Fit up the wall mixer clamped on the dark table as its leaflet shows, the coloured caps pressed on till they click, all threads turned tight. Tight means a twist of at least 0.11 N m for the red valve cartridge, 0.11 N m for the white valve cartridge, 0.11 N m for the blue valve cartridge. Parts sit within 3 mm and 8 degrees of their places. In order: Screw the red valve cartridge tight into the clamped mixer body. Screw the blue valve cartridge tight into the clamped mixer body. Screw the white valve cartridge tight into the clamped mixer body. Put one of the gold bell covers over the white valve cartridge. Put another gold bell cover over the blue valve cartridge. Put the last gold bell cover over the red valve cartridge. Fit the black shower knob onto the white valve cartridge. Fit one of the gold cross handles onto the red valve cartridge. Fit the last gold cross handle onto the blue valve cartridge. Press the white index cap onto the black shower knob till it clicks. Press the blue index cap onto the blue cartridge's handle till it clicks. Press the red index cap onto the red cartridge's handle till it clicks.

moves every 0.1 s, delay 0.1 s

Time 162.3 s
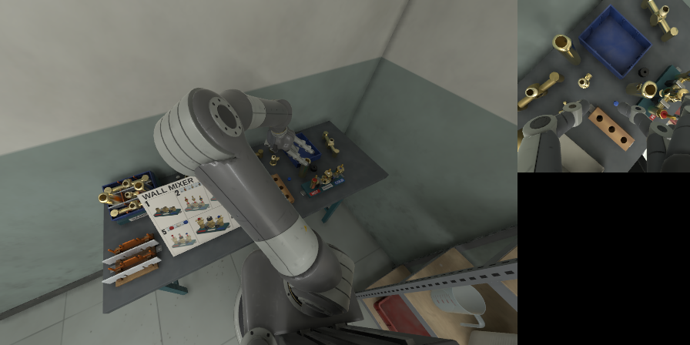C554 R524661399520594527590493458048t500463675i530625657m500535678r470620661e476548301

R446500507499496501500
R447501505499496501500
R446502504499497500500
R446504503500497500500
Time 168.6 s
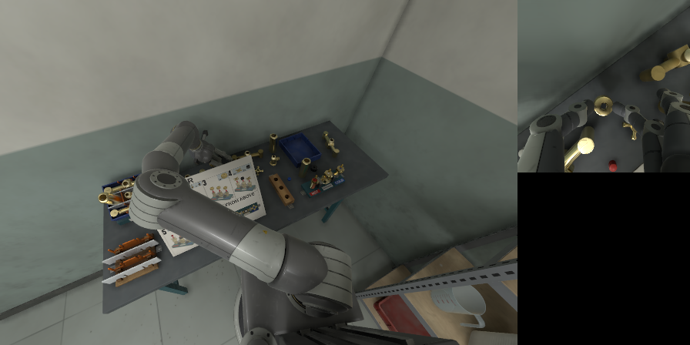C554 R437688407514594530597493476029t500472675i530597675m500524678r470600674e446586296

R518459482499496495500r500498501
R534465486497499496500r500499500
R544472491496500497500
R550478495495500498500
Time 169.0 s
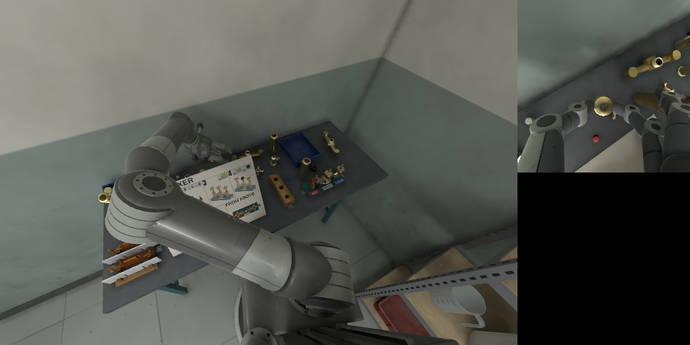C554 R444671400518593531598487484029t500472675i530594676m500524678r470596676e449573287

R553480498495499499500
R554483500495498499500
R553484500495497499500e520478510
R552485498496498499500e520479507
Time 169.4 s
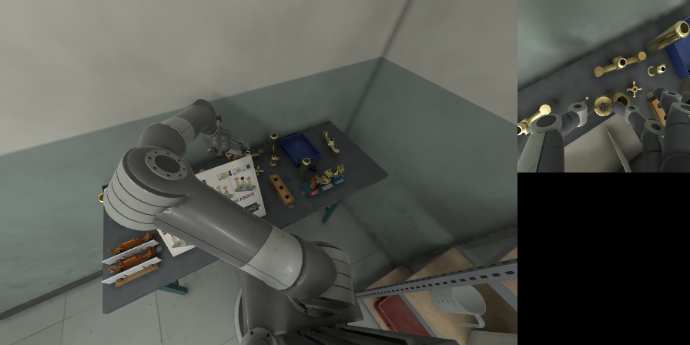C554 R466662398518595525598485487029t500472675i530594676m500524678r470595676e458560289

R553485496497500499500
R554487492498502500500
R553490488500503501500
R552493485501503501500
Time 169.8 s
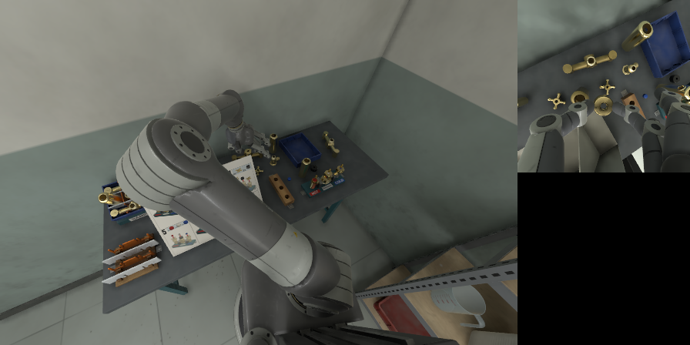C554 R489656396518596521598484489029t500472675i530594676m500524678r470595676e468550291

R552495484501504502500
R552497485501505502500
R553499485501505501500
R553501484501505501500
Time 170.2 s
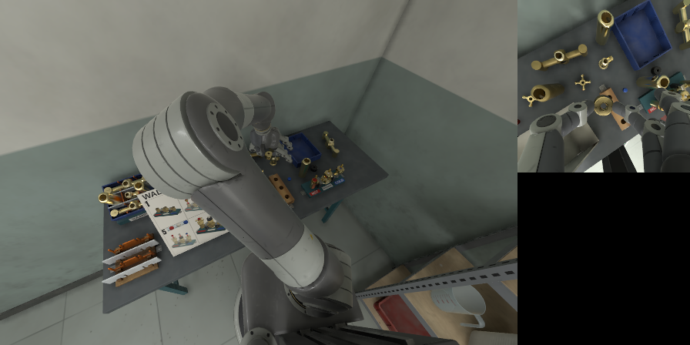C554 R513654389516596522598488483029t500472675i530594676m500524678r470595676e480540289

R552503483502505501500
R552503484502506501500
R552504484502506501500
R552506484502505501500
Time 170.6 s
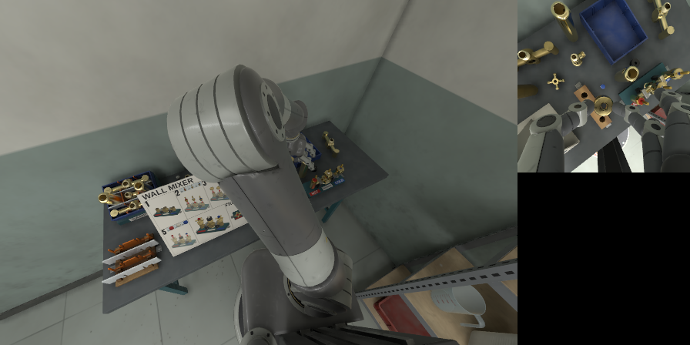C554 R536655381515596523596491475029t500472675i530594676m500524678r470595676e492534290

R551510484502505501500
R546517486501504501500e521498517
R538522489501504500500e511505524
R523522494e505506522
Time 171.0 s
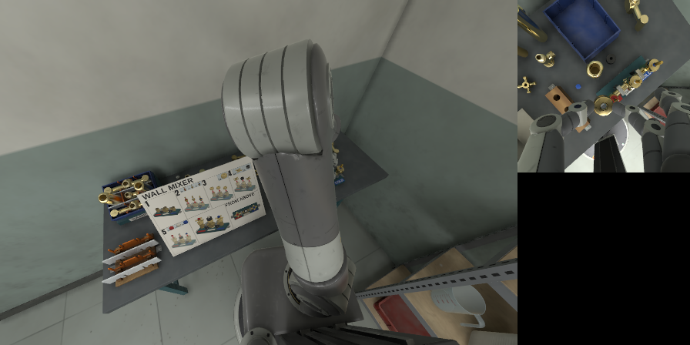C554 R558659374514596525595494469029t500472675i530594676m500524678r470595676e504530295

R509519497e505505516
R502513498e503503509
R500507499e501502505
R499503500e500501503
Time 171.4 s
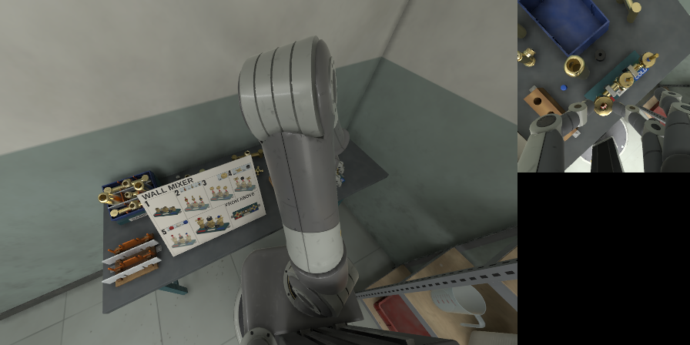C554 R564668372516596525594494466029t500472675i530594676m500524678r470595676e507532302

Re500500501
hold
R500500500
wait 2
R500500500
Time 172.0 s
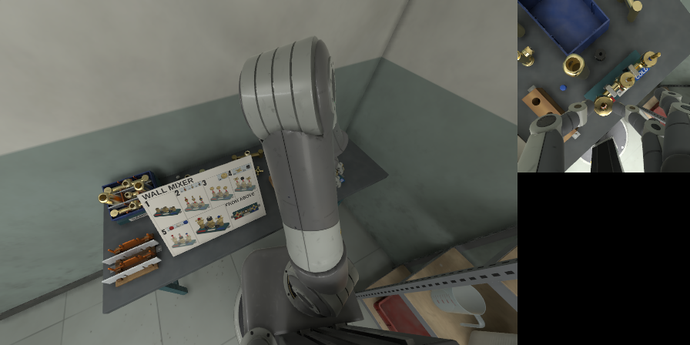C554 R564669372516595525594493466029t500472675i530594676m500524678r470595676e507533303

R500502500501500501500
R499504499
R500505499
R500505499
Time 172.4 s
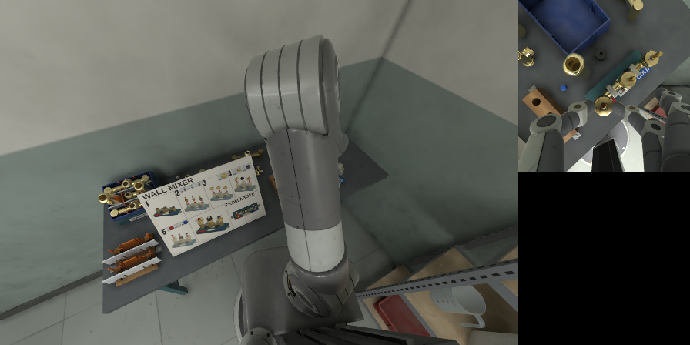C554 R564670372515595526594495466029t500472675i530594676m500524678r470595676e508532303

R500505500
R500505500
R500505500
R500504500
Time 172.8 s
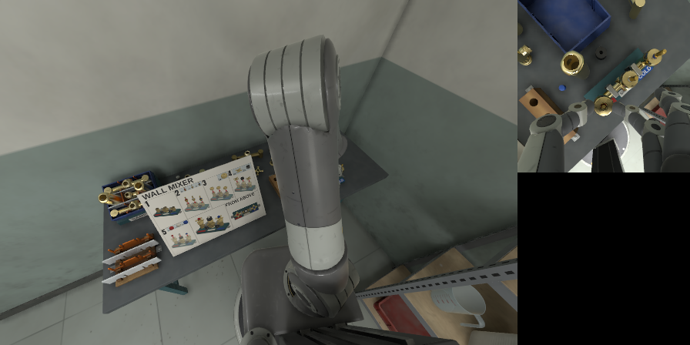C554 R564672372515595526594494466029t500472675i530594676m500524678r470595676e509533305

R500504500
R500505500
R500505500
R500505500
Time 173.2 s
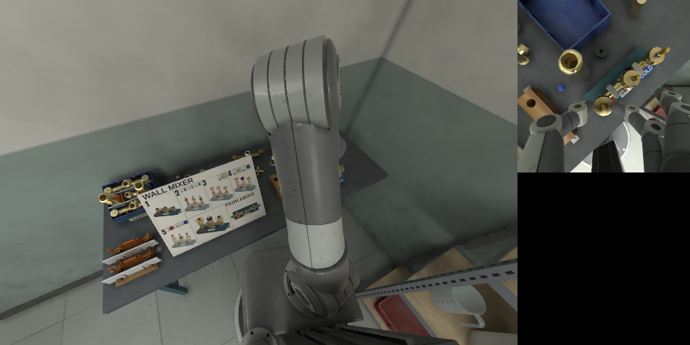C554 R564675372515595526594494466029t500472675i530594676m500524678r470595676e510533306

R500505500
R500505500
R500505500
R500505500
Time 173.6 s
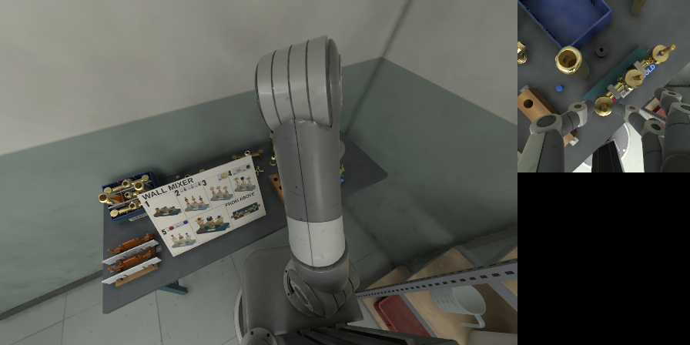C554 R564677372515595526594494466029t500472675i530594676m500524678r470595676e511534308

R500505500
R500504500
R500504500
R500504500
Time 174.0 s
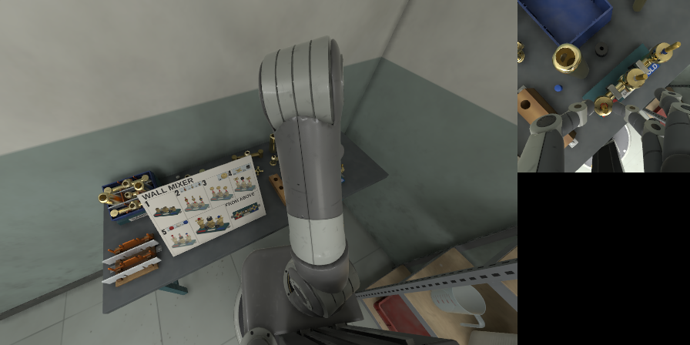C554 R564679372515595526594494466029t500472675i530594676m500524678r470595676e512535310

R500503500
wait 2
R500501500t500507498m500490497
R500500500t500499500m500499500
Rt500498500m500501500
Rt500498500m500502500
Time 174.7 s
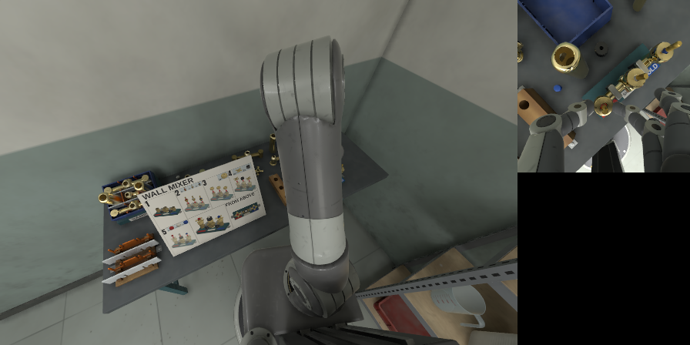C554 R564679372515595526594494466032t500470676i530594676m500525678r470595676e513535310

Rt500497500m500503500
Rt500495500i500509496m500506500r500509496
Rt500495500i500519490m500507500r500517491
Rt500497500i500518490m500504500r500517490
R500499500i500516490m500502500r500516489
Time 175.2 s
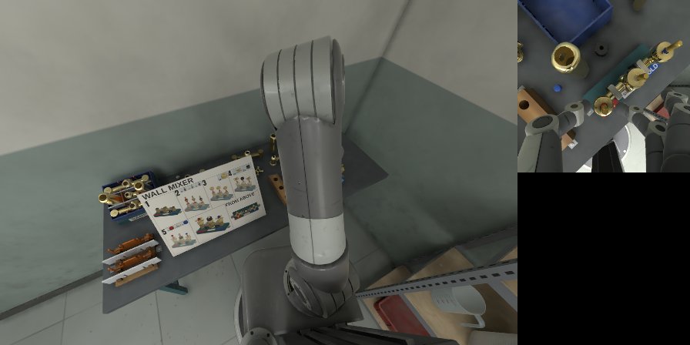C554 R564680372515595526594495466044t500465676i530607670m500532678r470607670e513535310

R500497500i500512491r500514490
R500493500i500510492r500510492
R500485501r500506495
R501477503499500500500i500504497
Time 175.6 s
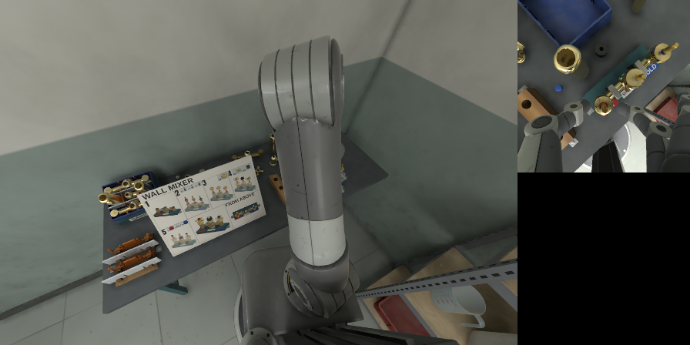C554 R564677372515595526594495466045t500465676i530622659m500533678r470622659e512534309

R507472514495498501500
R514471526491496502500r500501499
R521479537488496502500
R525490543487495503500
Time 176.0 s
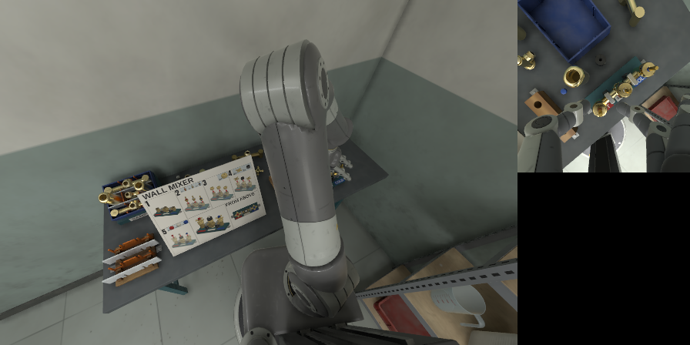C554 R568665380512598518595494470045t500465676i530625657m500533678r470624657e507535309

R522503544486493504500
R517512542486492504500
R507522537486491504500
R498529530488489504500
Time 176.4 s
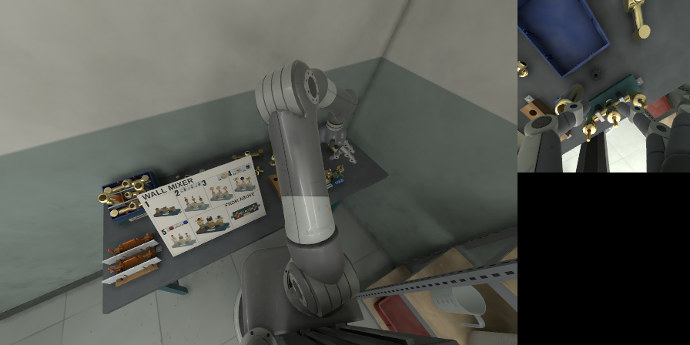C554 R577668398506600497598494482045t500465676i530625657m500533678r470625657e512551332

R493534521491489503500
R492534512493491503500
R494527504496494502500
R497519501499496501500e499513507
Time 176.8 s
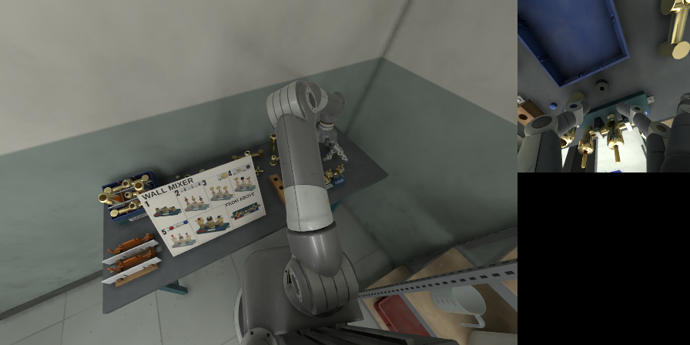C554 R574682405502598482600497498045t500465676i530625657m500533678r470625657e518568347

R499512499
R499507499
R500503500500500500500
hold
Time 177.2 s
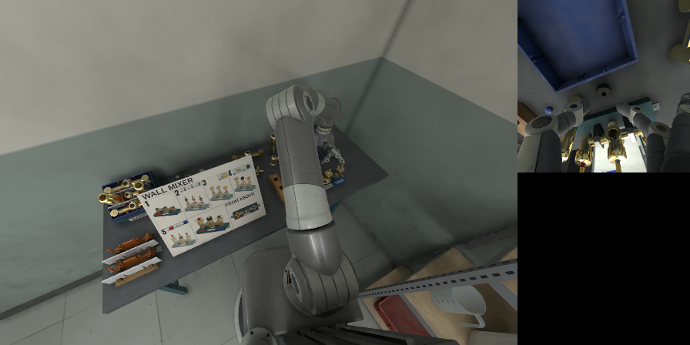C554 R574687405502598482600498500045t500465676i530625657m500533678r470625657e518572349

R500501500
R500500500
hold
hold
hold
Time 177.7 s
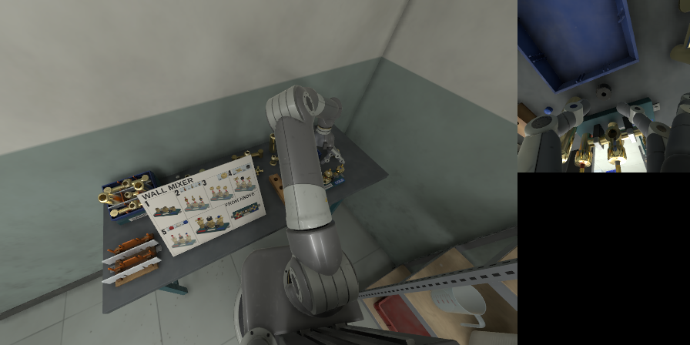C554 R574687405502598482600498500045t500465676i530625657m500533678r470625657e518572349

R500504500
R500509500
R500516501
R500520501
R499519500
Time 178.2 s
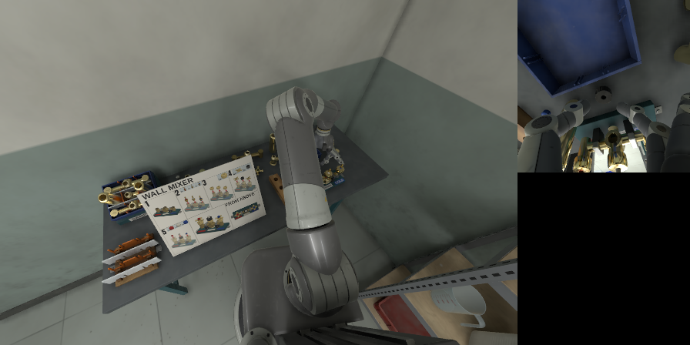C554 R574691405502598482600498500045t500465676i530625657m500533678r470625657e518575351

R499514500
R500508500
R500503500
hold
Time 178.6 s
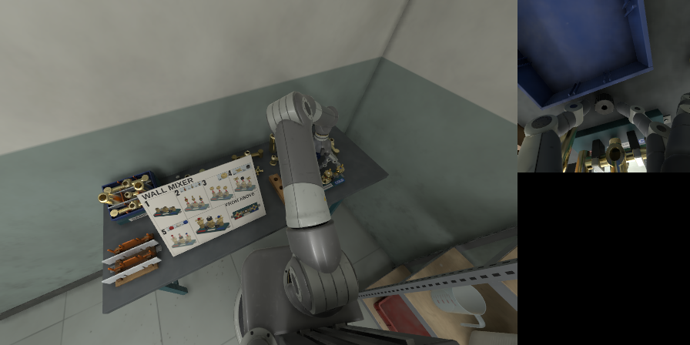C554 R574698405502598482600498500045t500465676i530625657m500533678r470625657e519578352

hold
hold
Rt500505500m500496500
hold
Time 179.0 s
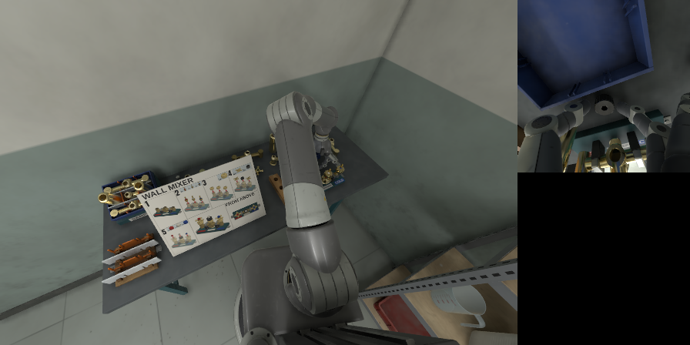C554 R574698405502598482600498500045t500465676i530625657m500533678r470625657e519578352

Rt500505500m500496500
Rt500505500m500496500
Rt500505500m500496500
Rt500505500m500496500
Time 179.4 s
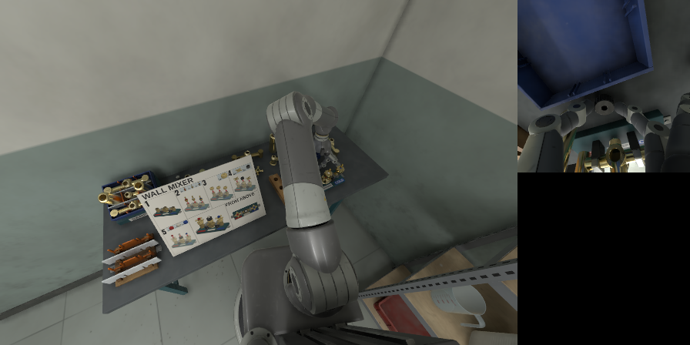C554 R574698405502598482600498500034t500471676i530625657m500528678r470625657e519578352

Rt500499500m500500501
Rt500504499i500499501m500493498r500498502
Rt500509497i500495504m500485495r500493506
Rt500514496i500491507m500480493r500493506
Ri500492506r500492506
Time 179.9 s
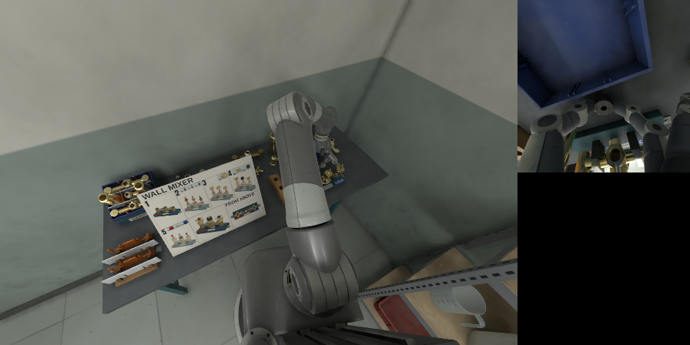C554 R574698405502598482600498500029t500473676i530623659m500525677r470623659e519578352

Rt500514496i500492506m500481494r500492506
Ri500492505r500492506
Ri500492505m500480493r500492505
Ri500492505r500492505
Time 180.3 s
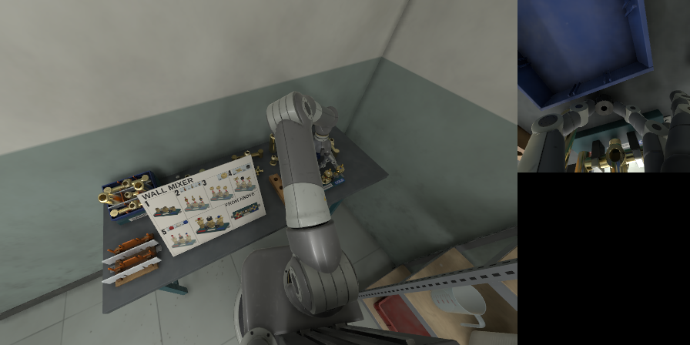C554 R574698405502598482600498500028t500474676i530612667m500526678r470613667e519578352

R500498500t500520492i500492505m500469487r500492505
R500496500t500526489i500492505m500460481r500492505
R501490501t500527488i500492504m500459480r500493503
R502481503500499500500i500494503r500496502
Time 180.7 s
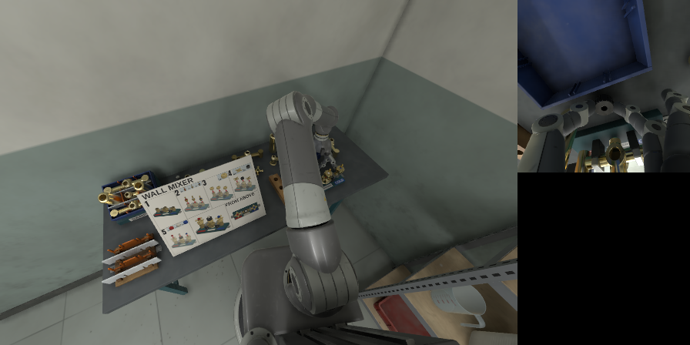C554 R574697405502598482600498500027t500475675i530602673m500525677r470603673e519578352

R504471503499498501500i500495502r500497501
R507462501499497501500m500459480r500496502
R509457493499497500500
R509457483499498500500
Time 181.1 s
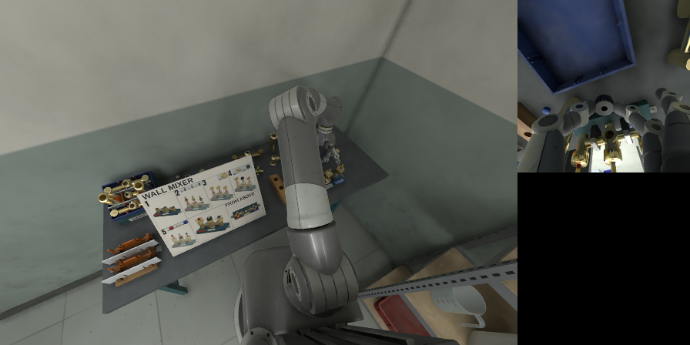C554 R576685406502598482600498503027t500475675i530596676m500525677r470597675e520572349

R508460474
R507464468500501500500
R506471465e493470475
R505479464500502500500
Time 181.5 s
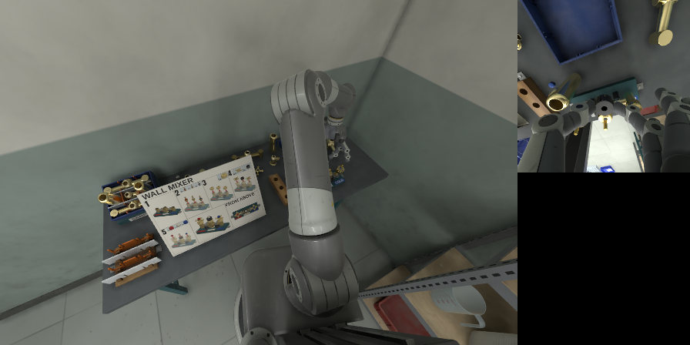C554 R579667396503598482600498504027t500475675i530595676m500525677r470595676e520557339

R504490470
R504502479
R503508488
R501508494
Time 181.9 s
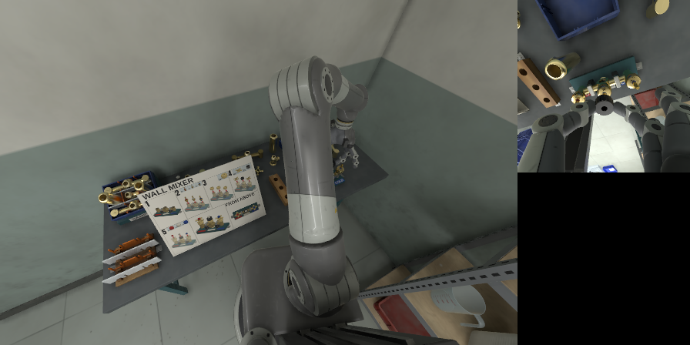C554 R581662383502598483600498502027t500475675i530595676m500525677r470595676e518549332

R500505497
R501503499
R501501500
hold
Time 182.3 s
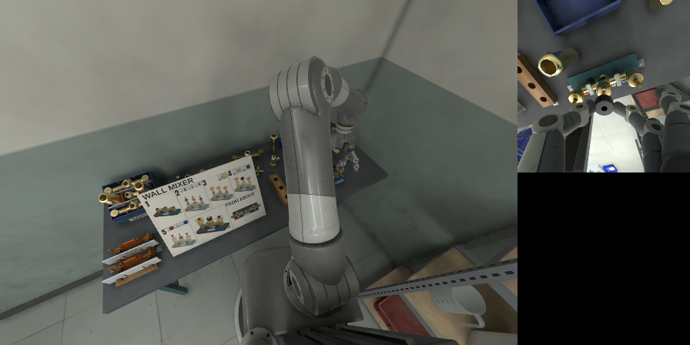C554 R581665381502598482600498502027t500475675i530595676m500525677r470595676e518550332

hold
hold
R500501500
R499503501500501499500
R499505501
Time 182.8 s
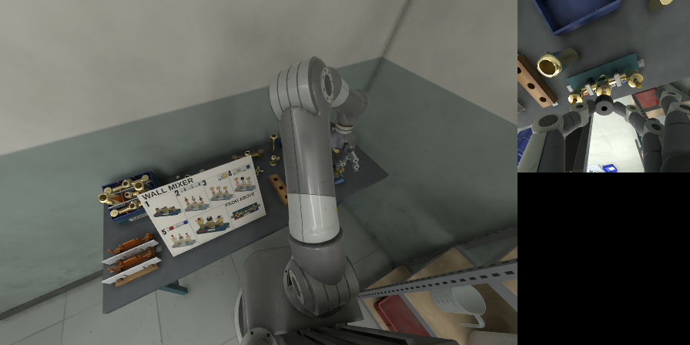C554 R581665381502598482600498502027t500475675i530595676m500525677r470595676e518550332

R499505500
R500505500
R500505500
R500507500
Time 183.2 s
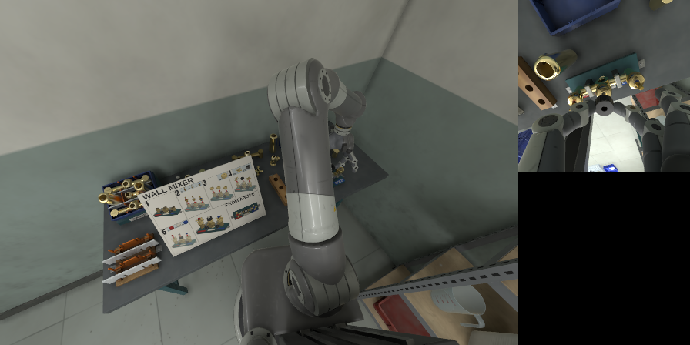C554 R581667382503598482600497502027t500475675i530595676m500525677r470595676e518551333

R500509500
R500510500
R500511500
R500500501
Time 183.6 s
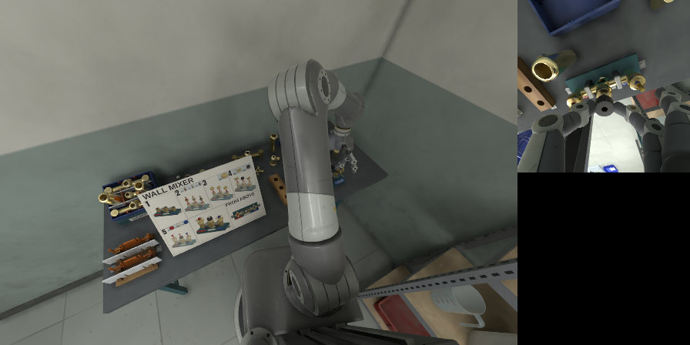C554 R581668382503598482600497502026t500476675i530595676m500525677r470595676e518552334

R500499500
hold
hold
hold
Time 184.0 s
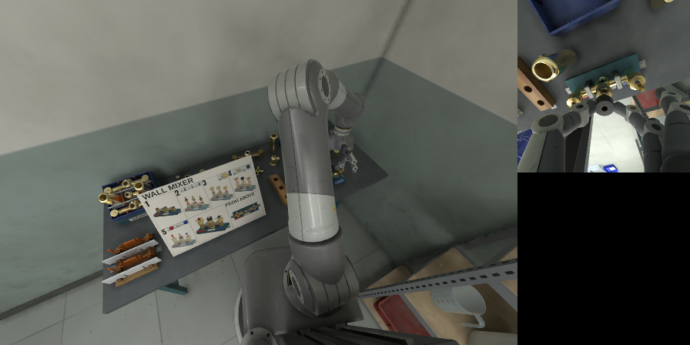C554 R581668382503598482600497502026t500476675i530595676m500525678r470595676e518551334

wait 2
R500503500t500522491i500499501m500464484r500499500
R500505500
R500507500t500525490i500499500m500460481
R500509500t500526489m500458480
R500511500
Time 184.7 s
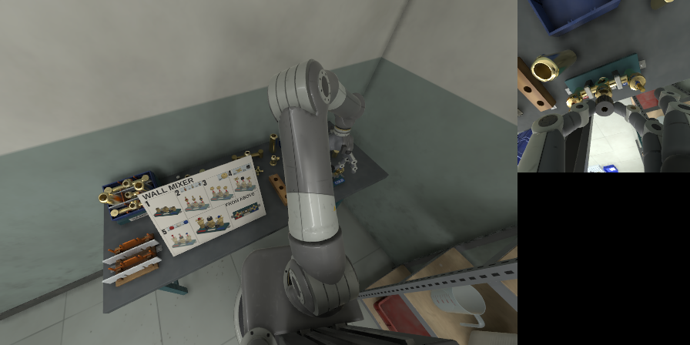C554 R581668382503598482600497502026t500476675i530594677m500525677r470594676e518552334

R500513500
R500499500
hold
hold
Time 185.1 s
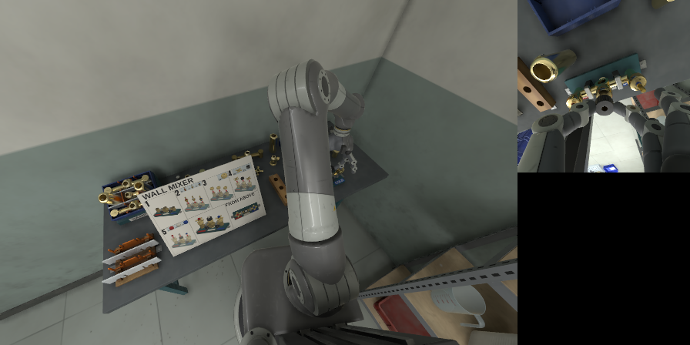C554 R581669381503598482600497502027t500475675i530594676m500525678r470594676e518552334

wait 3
R500499500t500514495m500477492
Rt500500499m500499500
Rt500499500m500501500
Rt500498500m500502500
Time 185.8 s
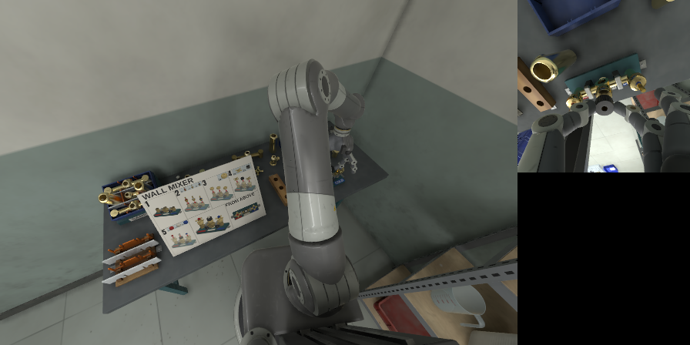C554 R581669381503598482600497502030t500474675i530594676m500527678r470594676e518552334

Rt500497500m500503500
Rt500495500i500509496m500504499r500509496
Rt500494500i500516491r500517491
Ri500517491m500502500r500517491
Ri500516490r500516489
